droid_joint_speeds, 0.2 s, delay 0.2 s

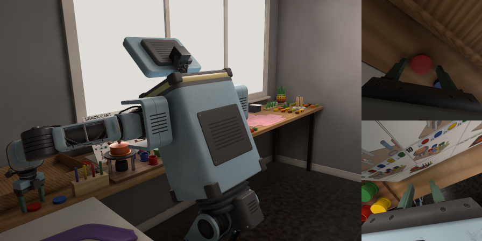R joints 112 67 -97 112 -94 82 -121, 448 -351 102, 0 0 -100, -24 -97 0, 40. L joints 107 78 -105 86 90 -68 33, 438 562 21, 1 -1 -100, 42 -91 1, 77. Torso joints 429. Base. Camera -740 801 584, 71 -66 -22, -69 -72 -4

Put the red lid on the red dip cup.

[0.00, 0.00, 0.00, 0.00, 0.00, 0.00, 0.00, 0.64, 0.00, 0.00, 0.00, -0.02, 0.03, 0.00, -0.03, 0.30, 0.000, 0.000, 0.000, 0.00]
